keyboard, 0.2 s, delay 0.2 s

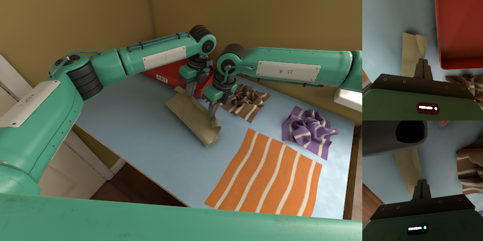R 111 502 399, -13 99 -10, 78 17 60, 2. L 34 502 498, -14 98 -11, 78 18 60, 2. Base. Head 4 54. Camera 572, 0 81 58, 100 0 0

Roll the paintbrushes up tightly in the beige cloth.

R> d2 f3 w2 L> d2 f3 w2
